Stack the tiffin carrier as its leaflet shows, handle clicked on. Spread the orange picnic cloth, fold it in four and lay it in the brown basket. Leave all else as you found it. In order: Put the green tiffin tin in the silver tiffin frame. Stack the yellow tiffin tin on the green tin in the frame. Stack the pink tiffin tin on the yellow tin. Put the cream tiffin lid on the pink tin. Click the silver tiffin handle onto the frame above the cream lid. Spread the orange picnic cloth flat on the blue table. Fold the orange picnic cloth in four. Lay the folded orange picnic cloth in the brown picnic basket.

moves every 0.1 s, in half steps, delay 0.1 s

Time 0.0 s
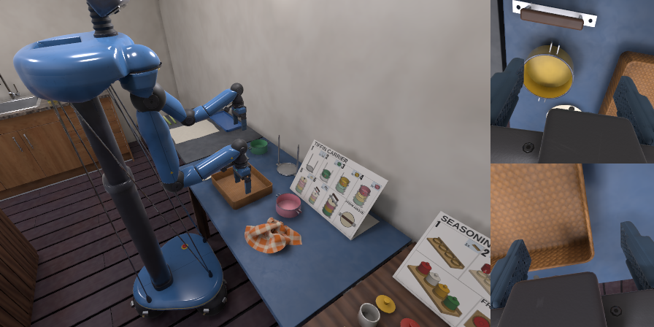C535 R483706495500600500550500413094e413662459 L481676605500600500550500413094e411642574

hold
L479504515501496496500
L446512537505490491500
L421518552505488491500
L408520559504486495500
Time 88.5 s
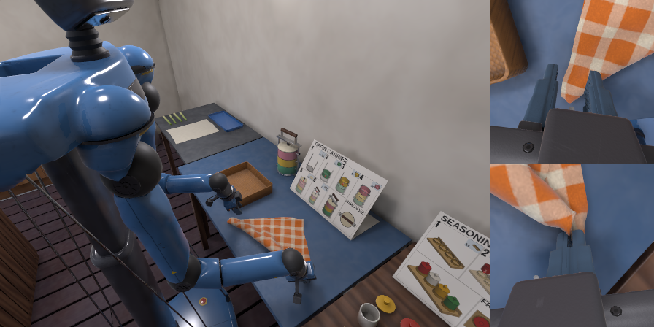C535 R541727382532591528595470491003e445662353 L481710459526593526509524403030e388660459

L614482493481468509500
L612480492481468507500
L612478492483470508500
L610478492483470508500
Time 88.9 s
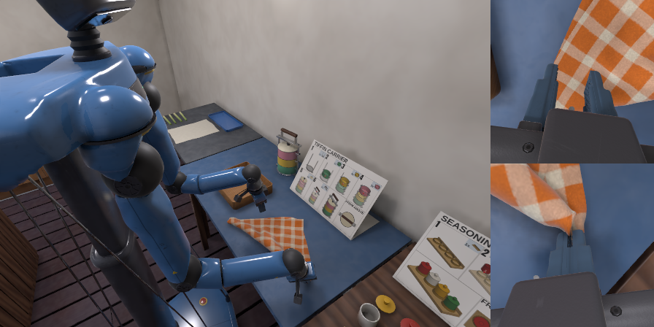C535 R541728382531591528595470491003e445662353 L507706457513598517532512406030e421661454

L610480492483470508500
L602482492483474508500
L589484494486476506500
L568486494491480504500
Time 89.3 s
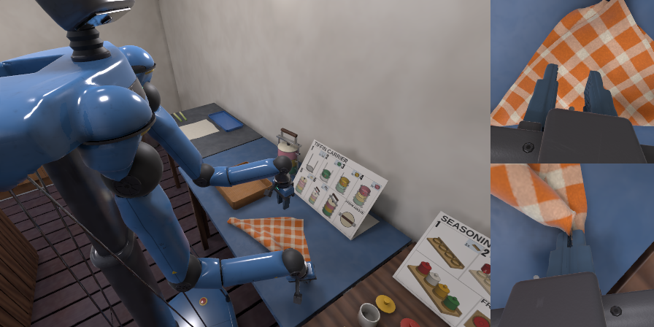C535 R541727382531591528595470491003e445662353 L531702455503600506552504414030e450652454

R498498499 L549488495493486502500
L530494498494492500500
hold
L500498500
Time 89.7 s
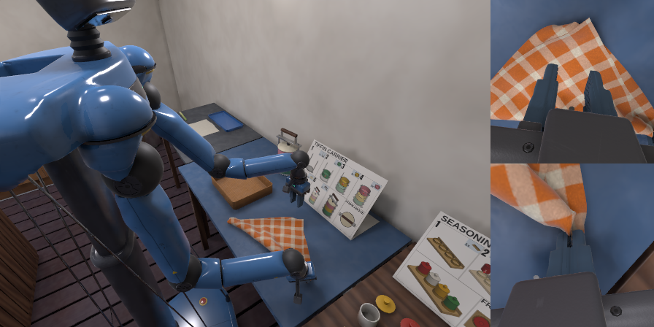C535 R541727382531591528595470491003e445662353 L543700454500600500561500421030e463643455

hold
hold
hold
R500498500e498510499 Le502508501
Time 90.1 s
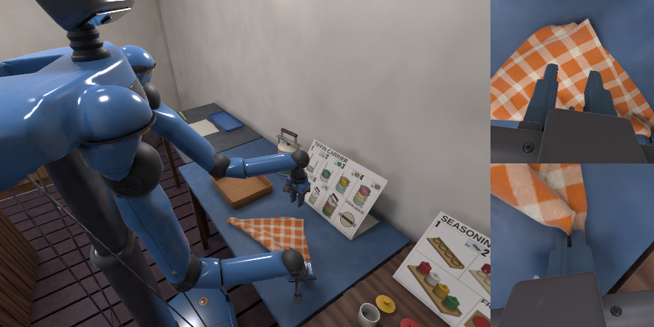C535 R541727382531591528595470491003e445662353 L543700454500600500561500421030e463643455

Re498520499 L500498500e502518499
Re496528499 Le504524499
Re496532499 Le504528499
Re498536499 Le504532499
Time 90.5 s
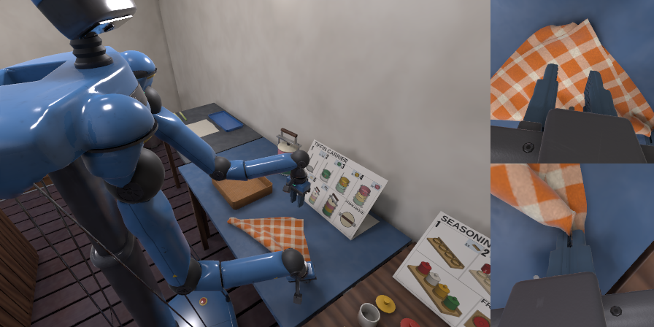C535 R541727382531591528595470491003e444665353 L544699454500600500561500421030e463647455

Re498538499 Le506532500
Re500536500 Le506530500
Re500532500 L500500500e506526500
R500500500e502526501 Le506522500
